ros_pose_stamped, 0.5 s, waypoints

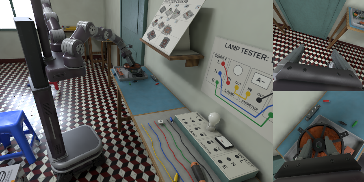R 600 -45 107, 30 -55 -78, -88 -47 0, 43. L 216 507 139, 74 -13 -66, -19 -98 -1, 94. Base. Camera -209 -1189 603, 53 70 -49, 81 -58 5
right_pose: {position: {x: 0.5998, y: -0.0455, z: 0.1065}, orientation: {x: 0.811, y: -0.484, z: 0.283, w: 0.168}}
right_gripper: {position: 0.0435}
left_pose: {position: {x: 0.2163, y: 0.5073, z: 0.1394}, orientation: {x: 0.906, y: -0.087, z: 0.412, w: 0.033}}
left_gripper: {position: 0.0940}
base: {forward: 0.0000, left: 0.0000, turn_left: 0.000}

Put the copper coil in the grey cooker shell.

right_pose: {position: {x: 0.5983, y: -0.0495, z: 0.1080}, orientation: {x: 0.811, y: -0.485, z: 0.283, w: 0.166}}
right_gripper: {position: 0.0334}
left_pose: {position: {x: 0.2148, y: 0.5032, z: 0.1421}, orientation: {x: 0.906, y: -0.088, z: 0.413, w: 0.031}}
base: {forward: 0.0050, left: 0.0159, turn_left: 0.000}
